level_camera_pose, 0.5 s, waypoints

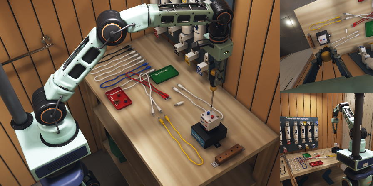R 206 864 930, 0 100 0, -46 0 89, 28. Base. Camera 2037, -6 70 71, 100 9 0
R552716482500600500454500589028 B500500500

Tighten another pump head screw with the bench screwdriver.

R551717482499600500400499500000
